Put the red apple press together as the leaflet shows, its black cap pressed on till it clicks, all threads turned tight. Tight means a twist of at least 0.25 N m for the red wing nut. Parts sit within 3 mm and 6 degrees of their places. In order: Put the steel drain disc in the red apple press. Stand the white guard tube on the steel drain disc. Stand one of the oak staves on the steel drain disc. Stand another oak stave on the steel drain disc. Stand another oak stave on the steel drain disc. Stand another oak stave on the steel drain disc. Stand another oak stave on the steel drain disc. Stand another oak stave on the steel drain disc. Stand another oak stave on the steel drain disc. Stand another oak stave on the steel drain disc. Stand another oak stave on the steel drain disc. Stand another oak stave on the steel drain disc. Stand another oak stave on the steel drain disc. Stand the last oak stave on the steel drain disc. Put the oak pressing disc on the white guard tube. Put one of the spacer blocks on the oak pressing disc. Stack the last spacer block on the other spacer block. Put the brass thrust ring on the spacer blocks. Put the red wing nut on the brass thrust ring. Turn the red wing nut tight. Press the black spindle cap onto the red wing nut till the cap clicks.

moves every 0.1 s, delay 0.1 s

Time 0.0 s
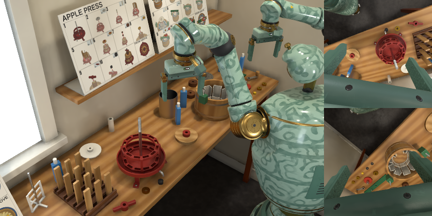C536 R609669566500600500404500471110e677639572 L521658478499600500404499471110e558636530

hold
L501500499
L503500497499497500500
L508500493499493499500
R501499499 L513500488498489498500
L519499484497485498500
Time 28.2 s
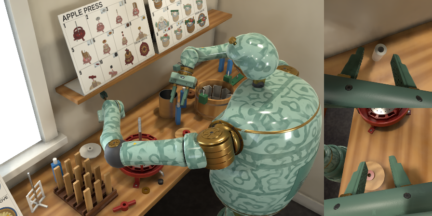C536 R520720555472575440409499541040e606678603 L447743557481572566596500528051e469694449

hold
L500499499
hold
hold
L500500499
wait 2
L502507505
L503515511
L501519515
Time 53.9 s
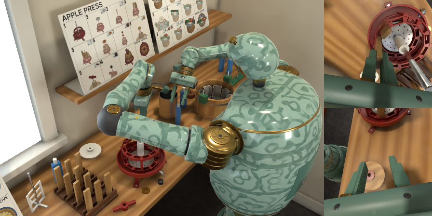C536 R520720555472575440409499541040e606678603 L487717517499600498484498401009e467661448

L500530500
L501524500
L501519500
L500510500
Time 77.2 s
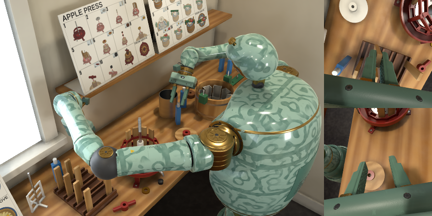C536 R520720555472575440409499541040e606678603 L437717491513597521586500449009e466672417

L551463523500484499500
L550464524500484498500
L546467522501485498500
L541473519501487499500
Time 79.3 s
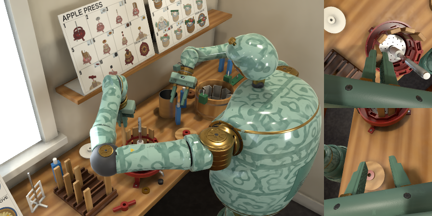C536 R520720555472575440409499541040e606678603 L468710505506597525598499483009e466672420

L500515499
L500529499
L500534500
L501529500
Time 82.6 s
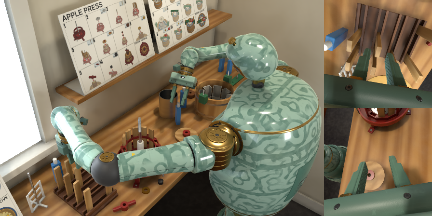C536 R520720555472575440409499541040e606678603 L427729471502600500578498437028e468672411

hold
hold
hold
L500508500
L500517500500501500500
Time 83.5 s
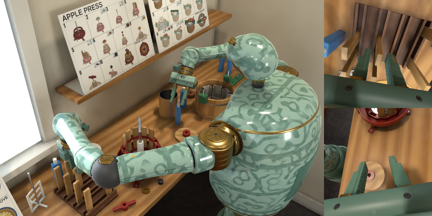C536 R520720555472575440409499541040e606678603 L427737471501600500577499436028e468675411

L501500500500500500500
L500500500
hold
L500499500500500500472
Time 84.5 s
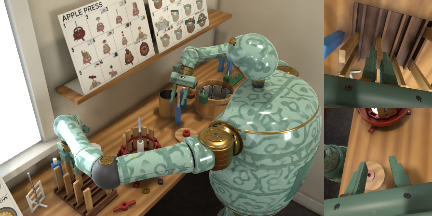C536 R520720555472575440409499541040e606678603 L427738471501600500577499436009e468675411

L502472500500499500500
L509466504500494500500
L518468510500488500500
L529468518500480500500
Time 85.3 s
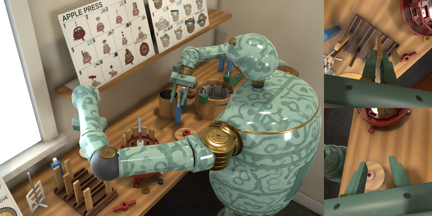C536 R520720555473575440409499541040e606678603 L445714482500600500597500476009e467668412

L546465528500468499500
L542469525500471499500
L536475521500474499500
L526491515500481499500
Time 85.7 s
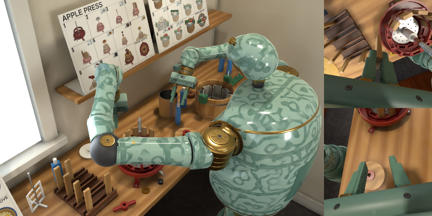C536 R520720555472575440409499541040e606678603 L464699493500600499597500525009e466662423

L516507509500489500500
L507520504500495500500
L502523501
L501516500
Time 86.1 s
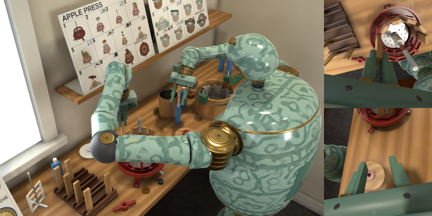C536 R520720555472575440409499541040e606678603 L468704496500600499594500535009e465664425

hold
hold
hold
L501504498
L501508498
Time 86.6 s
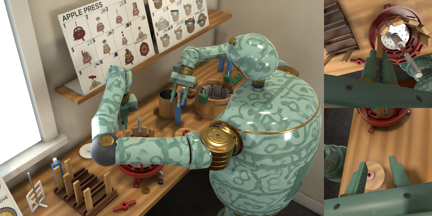C536 R520720555472575440409499541040e606678603 L469707496500600499594500535009e465667424

L501511498
L500510499
L500506499
hold
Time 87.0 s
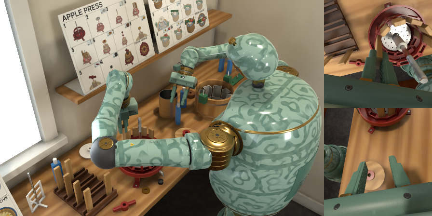C536 R520720555472575440409499541040e606678603 L469711495500600499594500535009e465669424

hold
L501514500
L500529500e500519499
L500534500
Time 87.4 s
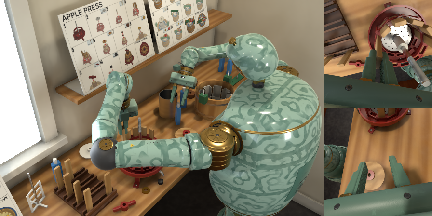C536 R521720555472575440409499541040e606678603 L469715495500600499594500535009e465673424

L500529499
L501524499
L501518500
L500511500
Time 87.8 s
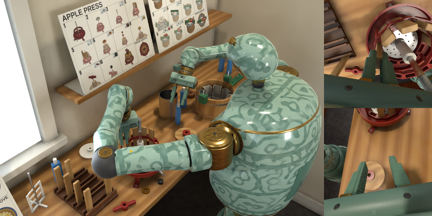C536 R520720555472575440409499541040e606678603 L469726495500600499594500535009e465678423

hold
hold
L501500499500500500519
hold
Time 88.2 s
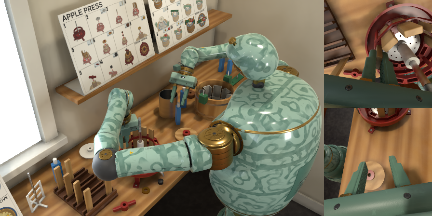C536 R520720555472575440409499541040e606678603 L469729495500600499594500535009e465679423

hold
L500499500
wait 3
L501486500
L500474499
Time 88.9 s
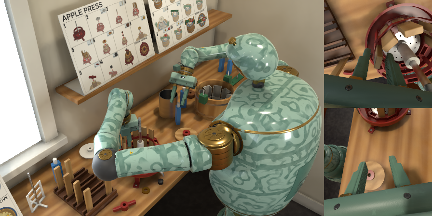C536 R520720555472575440409499541040e606678603 L469729495500600499594500535028e465679423

L499472496500502500500
L496479491500506500500
L489489479500512500500
L482497467500519500500
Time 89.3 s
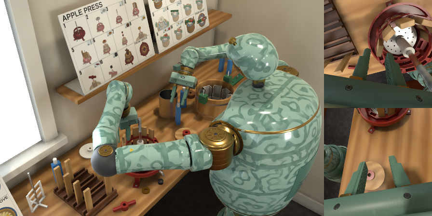C536 R520720555472575440409499541040e606678603 L468718493500600500596500529028e466673419

L476503456499525500500
L473504450499529500500
L471505447500530500500
L471504446500531500500
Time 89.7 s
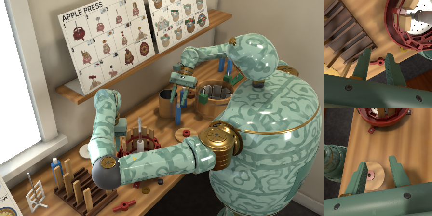C536 R520720555472575440409499541040e606678603 L457720474501600499600499493028e471672401

L471504446500531500500
L472505448500530500500
L476507455499526500500
L481509464499522501500
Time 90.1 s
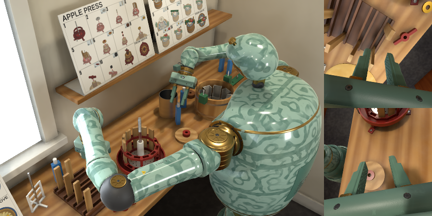C536 R520720555472575440409499541040e606678603 L445722452501600500587499451028e479672387

L488515478499514501500
L494519488500507500500
L498514496
hold
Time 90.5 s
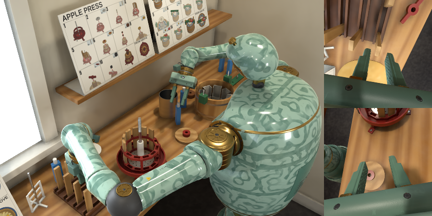C536 R520720555472575440409499541040e606678603 L440728444501600500577499437028e481673384

hold
hold
hold
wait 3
L500508500
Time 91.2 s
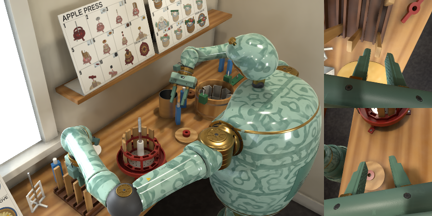C536 R520720555472575440409499541040e606678603 L440729444501600500578499437028e481673384

L500517500
L501522500500501500500
L501521499
L501513499
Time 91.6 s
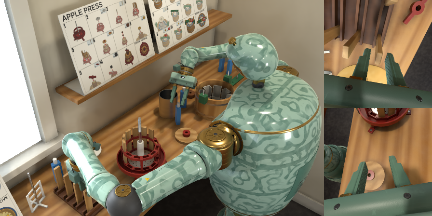C536 R520720555472575440409499541040e606678603 L440736444501600500577499436028e481674384

hold
L500499500500500501500
hold
hold
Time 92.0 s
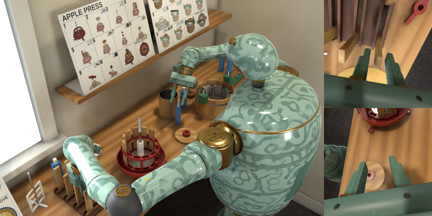C536 R520720555472575440409499541040e606678603 L440738444501600500577499436028e481675384

L501499500500500500472
hold
hold
L500500500
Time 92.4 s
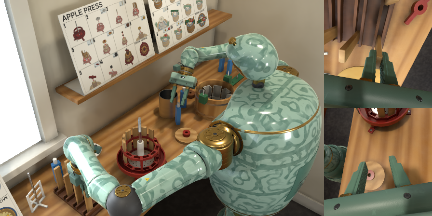C536 R520720555472575440409499541040e606678603 L440738444501600500577499436009e481674384

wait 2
L500487500
L502474500
L508468504500498500500
L517471508500495500500
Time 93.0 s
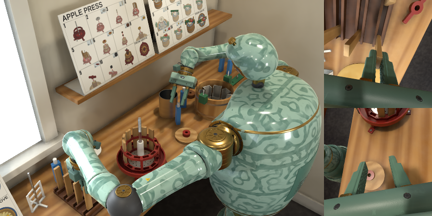C536 R520720555472575440409499541040e606678603 L441731444500600500577499436009e481674384

L529471515500492500500
L539471521500489499500
L545471528500486499500
L546473533500485499500
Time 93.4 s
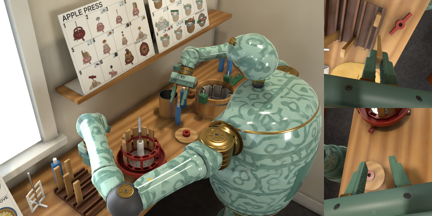C536 R520720555472575440409499541040e606678603 L454719451500600500585500447009e482672384

L544476538500483499500e483490525
L542478542500482499500
L540480546500481500500
L539482548500480500500
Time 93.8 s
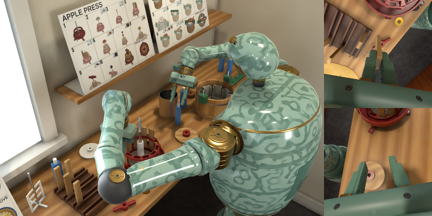C536 R520719555472575440409499541040e606678603 L471709467500600499595500470009e475668394

L537483550500480499500
L537483550501480499500
L537483550501478500500
L536483549501477500500
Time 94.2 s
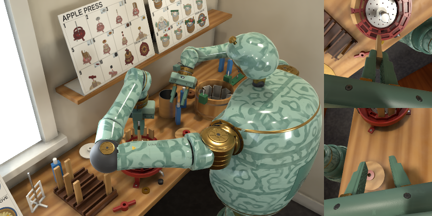C536 R520720555473575440409499541040e606678603 L486702487499600499600501498009e467666417

L531486544501477500500
L525491537501479500500
L516503525501485499500
L509514515500491499500
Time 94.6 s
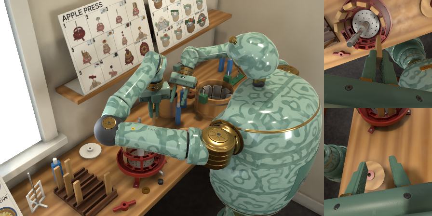C536 R520720555472575440409499541040e606678603 L498697504499600498596501529009e466663441

L504523506500496500500
L502523501
L501515500
hold
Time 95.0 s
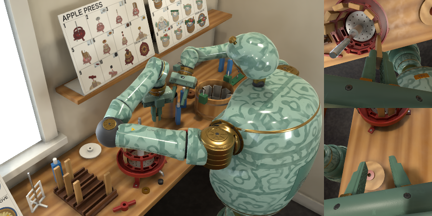C536 R520720555472575440409499541040e606678603 L500706507499600498594501534009e466669446

L500501500
hold
hold
hold
L500503499
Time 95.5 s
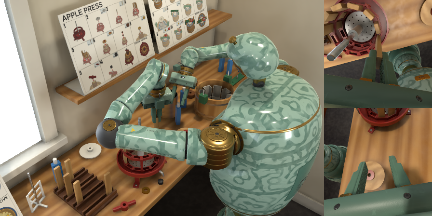C536 R520720555472575440409499541040e606678603 L500707507499600499594501534009e466670446

L500507499
L500510499
L500510499
hold
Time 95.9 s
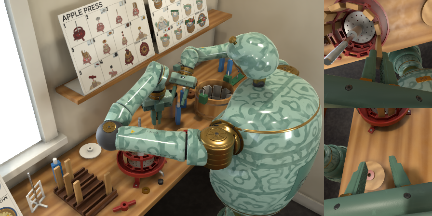C536 R520720555472575440409499541040e606678603 L500710506500600499594501534009e466672445

L500502500
hold
hold
L501514499
L500528499
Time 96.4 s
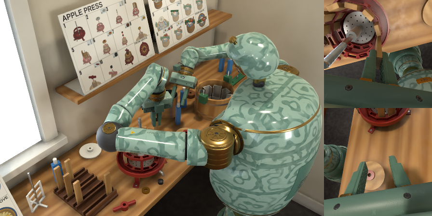C536 R520720555472575440409499541040e606678603 L500711507500600499594501534009e466672445

L500534499
L500530500e501522497
L501524500
L501518499
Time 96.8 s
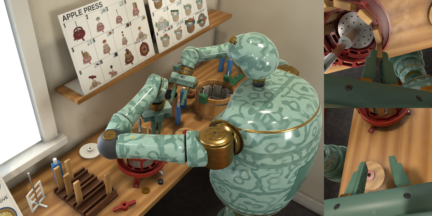C536 R520720555472575440409499541040e606678603 L500723506500600499594501534009e466680444

L500510499
hold
L500500500
hold
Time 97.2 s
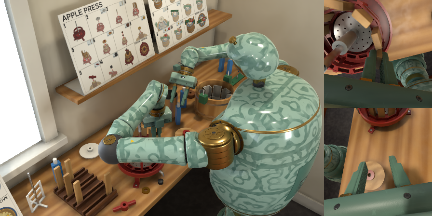C536 R520719555472575440409499541040e606678603 L500728506500600499594501534009e466684443

L500500500500500500519
hold
hold
hold
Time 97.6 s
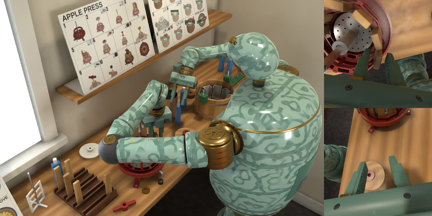C536 R520720555472575440409499541040e606678603 L500728506500600499594501534028e466684443

hold
hold
L501486500
L500473499
L498471495500501500500
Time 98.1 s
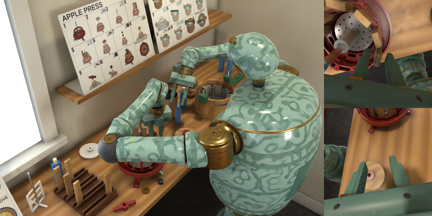C536 R520720555472575440409499541040e606678603 L500725506500600499594501534028e466683443

L495477488500503500500
L488487475500508500500
L480494462500512500500
L470499453500516500500
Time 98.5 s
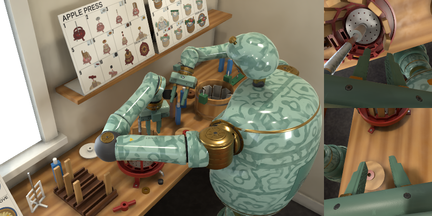C536 R520720555472575440409499541040e606678603 L496717499500600499596501527028e465676438

L463500451499518500500
L456502455499520500500
L450503460500521500500
L446504465500522500500
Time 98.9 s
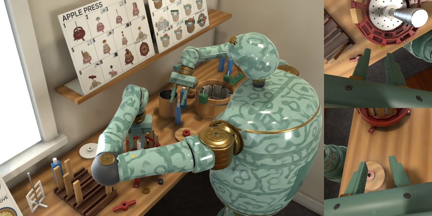C536 R520720555472575440409499541040e606678603 L477718479500600500600500496028e469672407

L444505467499522500500
L443505469499522500500
L443505469500523501500
L442506469500523501500
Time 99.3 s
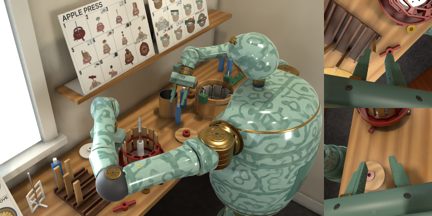C536 R520720555472575440409499541040e606678603 L457720467501600499595498469028e473671398

L444506469500522501500
L450507472500519501500
L460509477499516501500
L474515486499510501500
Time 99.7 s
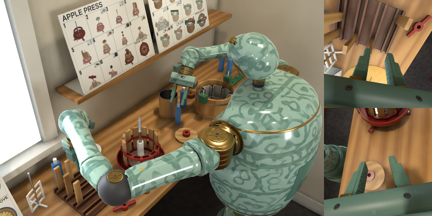C536 R520720555472575440409499541040e606678603 L435723455502600500582499442028e475671394

L486520493499505501500
L495515498500502501500
hold
hold
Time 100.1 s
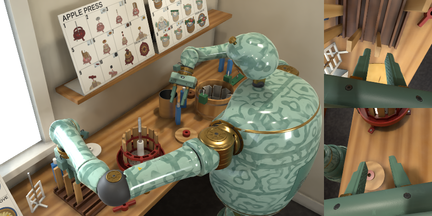C536 R520720555472575440409499541040e606678603 L430729453501600500577499436028e474673395

L500499500
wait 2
L500509500
L500518500
L500523499
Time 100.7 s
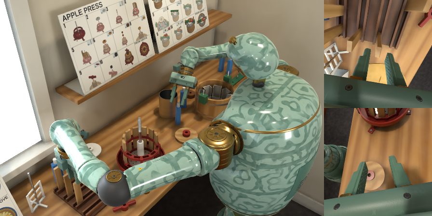C536 R520720555472575440409499541040e606678603 L430730453501600500577499436028e474673395

L500520499
L500513499
hold
hold
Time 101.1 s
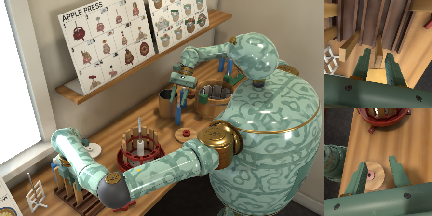C536 R520720555472575440409499541040e606678603 L429738453501600500577499436028e474676396

hold
L501499500500500500472
hold
hold
hold
